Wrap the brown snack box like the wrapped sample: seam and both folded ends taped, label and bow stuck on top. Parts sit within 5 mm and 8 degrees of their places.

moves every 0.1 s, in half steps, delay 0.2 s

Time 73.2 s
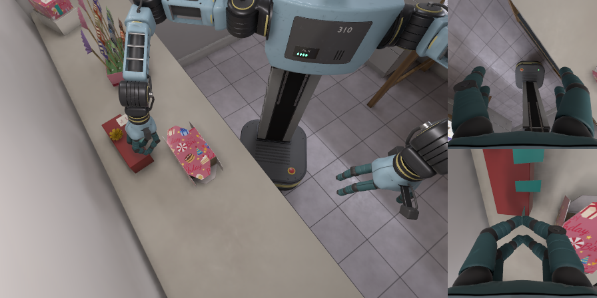C564 R437678343484596478578526557000t519494630i519505630m481506630r481495630e450615431 L588641295500600500401500515112t519566631i519434631m481434631r481566631e652599335

hold
R501498502
R510482503
R522454502501502502500
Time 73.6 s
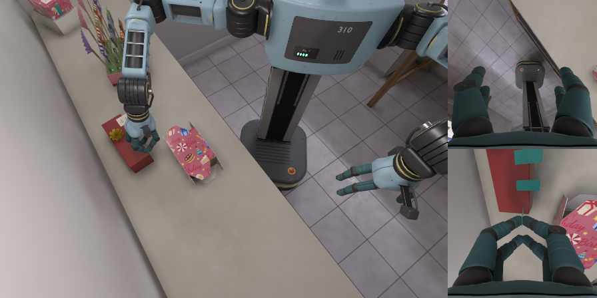C564 R437676343484596478578526557000t519494630i519505630m481506630r481495630e450615431 L588641295501600500401500515112t519566631i519434631m481434631r481566631e652599335

R548434502503504503500
R580430503503506503500
R615444505505506504500
R643466505505506504500
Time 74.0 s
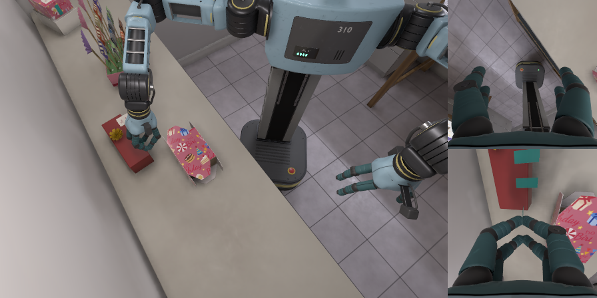C564 R440671343483596479578526557000t519494630i519505630m481506630r481495630e450614432 L588641295501600500401500515112t519566631i519434631m481434631r481566631e652599335

R653494506505506504500
R648524507506506502500
R625552506506506502500
R592572507
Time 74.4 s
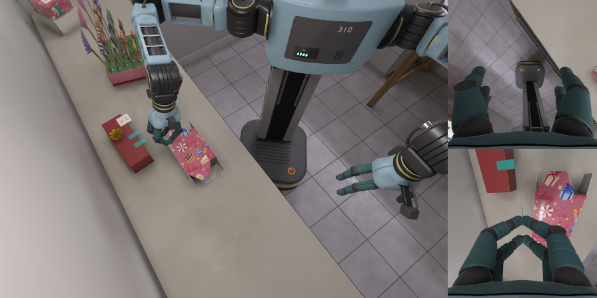C564 R460664344480596482579527555000t519494630i519505630m481506630r481495630e449614427 L588641295501600500401500515112t519566631i519434631m481434631r481566631e652599335

R559568505504504501500
R530544505
hold
hold
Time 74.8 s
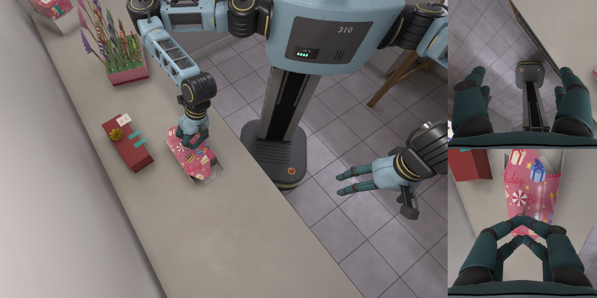C564 R477674344478596485581527553000t519494630i519505630m481506630r481495630e448617418 L588641295500600500401500515112t519566631i519434631m481434631r481566631e652599335

hold
hold
R502516501501498498500t500510496i500485493m500485492r500516492
R502532499501496498500t500508497i500489495m500488494r500512494
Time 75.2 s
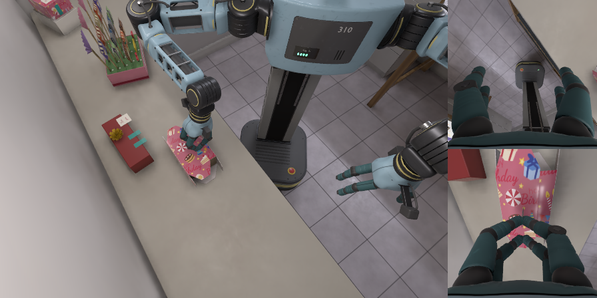C564 R478676344478596485581526553000t519494630i519505630m481506630r481495630e448618416 L588641295500600500401500515112t519566631i519434631m481434631r481566631e652599335

R504538499504496495500t500506497i500491496m500490495r500510495
R508530502507498490500t500505498i500492496m500492496r500508496
R510520507513500479500t500504498i500494497m500493497r500507497
R514512510519500470500m500494497r500506497
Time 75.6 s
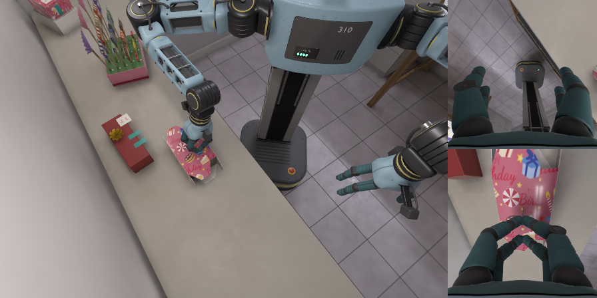C564 R478680344479597486580525554000t519494631i519506630m481506630r481495631e448618416 L588641295500600500401500515112t519566631i519434631m481434631r481566631e652599335

R512506510520500462500t500503499i500495498m500495498
R508504507519498458500r500506498
R503502503518498453500i500495498r500505498
R499500502516498455500t500503499i500496498m500495498
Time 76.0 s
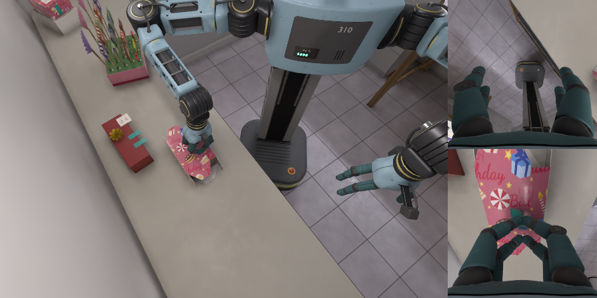C564 R480683345494600495583508556000t519494631i519506630m481507631r481495631e448619415 L588641295500600500401500515112t519566631i519434631m481434631r481566631e652599335

R498500499514498460500
R498500499509498469500m500496498
R501506502t500502499
R503512503502500492500
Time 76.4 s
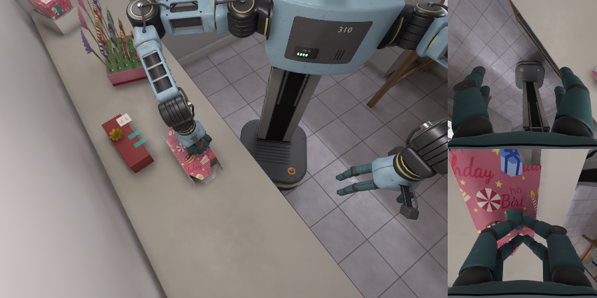C564 R481684346519598505581482556000t519494631i519507631m481507631r481494631e448619416 L588641295500600500401500515112t519566631i519434631m481434631r481566631e652599335

R505520506
R505526504
R505522504500500500500
hold
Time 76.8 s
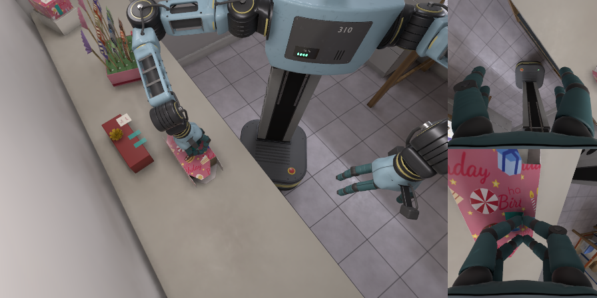C564 R481686346527596507579474556000t519494631i519507630m481507631r481495631e448619415 L588641295500600500401500515112t519566631i519434631m481434631r481566631e652599335

hold
hold
R505510506
Ri500496499m500497499r500503499
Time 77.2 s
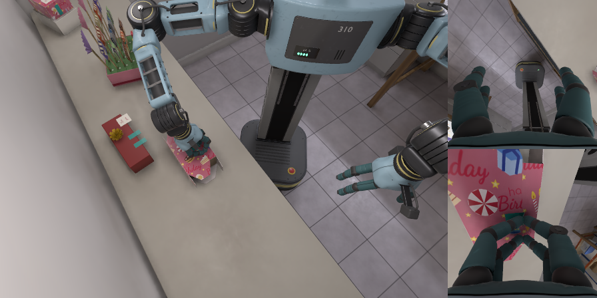C564 R481687346526596507579474556000t519495629i519508631m481507631r481495631e448619415 L588641295500600500401500515112t519566631i519434631m481434631r481566631e652599335

Ri500498499m500499499r500501499
Rt500499500i500501500m500501500r500499500
Rt500497500i500503500m500503500r500497500
Rm500502500
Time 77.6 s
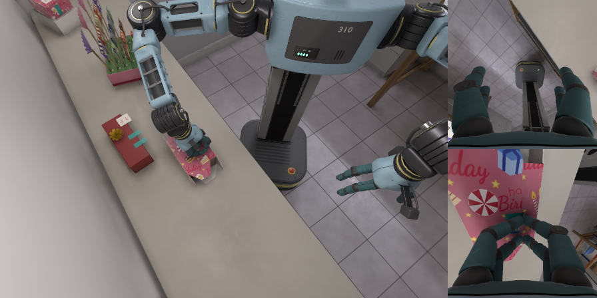C564 R481687346526596507579474556000t519496629i519509631m481508631r481494631e448619415 L588641295500600500401500515112t519566631i519434631m481434631r481566631e652599335

R503506503
R503504503t500496502
R507502506i500501500
R510500509t500490502i500506500m500505500r500492500
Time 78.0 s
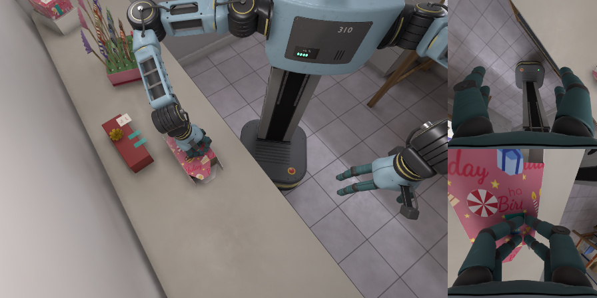C564 R481688346526596507579474556000t519495628i519511631m481510631r481492631e448619415 L588641295500600500401500515112t519566631i519434631m481434631r481566631e652599335

Rt500487503i500507500r500493500
Rt500486503i500507500
Rt500485505i500506500r500495501
Rt500484505i500506500m500502500r500495501
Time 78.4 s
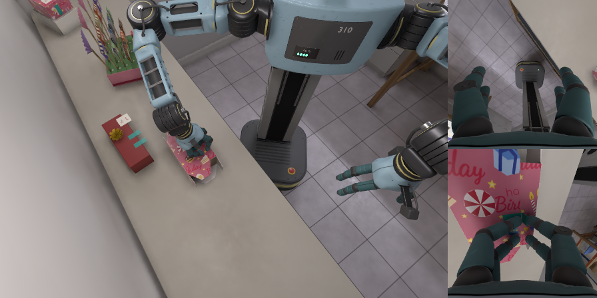C564 R482688347527596507579474556006t519492628i519514631m481513631r481488630e448619415 L588641295500600500401500515112t519566631i519434631m481434631r481566631e652599335

R505502506t500484505i500503500
R507504506t500482504m500503500r500497500
R507504506t500482504i500499500
hold
